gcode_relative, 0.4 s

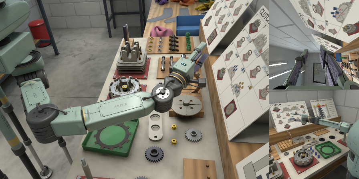R 917 30 281, 52 83 22, 1 25 -97, 37. Base. Camera 832 -716 691, -18 77 -61, 98 16 -9

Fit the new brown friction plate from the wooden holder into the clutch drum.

G91 G1 X-29.1 Y23.1 Z-45.7 A-15.3 B-8.2 C16.0 S36.7
